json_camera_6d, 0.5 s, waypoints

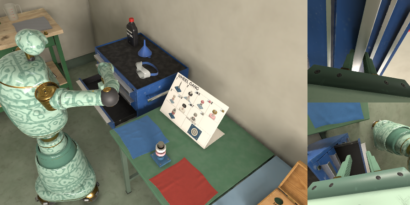R -274 -38 1557, -1 72 69, -82 39 -41, 41. L -544 -63 2002, 82 -32 47, 7 -76 -64, 25. Base. Camera 2050, 0 -73 -68
{"right": {"position": [-0.274, -0.038, 1.557], "rotation": [0.566, 0.573, -0.593, -0.825, 0.388, -0.412], "gripper": 0.041}, "left": {"position": [-0.544, -0.063, 2.002], "rotation": [-0.566, -0.563, 0.602, 0.073, -0.761, -0.644], "gripper": 0.025}, "base": [0.000, 0.000, 0.000]}

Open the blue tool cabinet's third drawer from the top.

{"right": {"position": [-0.275, -0.038, 1.556], "rotation": [0.566, 0.573, -0.593, -0.825, 0.389, -0.411], "gripper": 0.041}, "left": {"position": [-0.639, -0.020, 1.953], "rotation": [-0.573, -0.555, 0.603, 0.072, -0.767, -0.637], "gripper": 0.010}, "base": [0.000, 0.000, 0.000]}
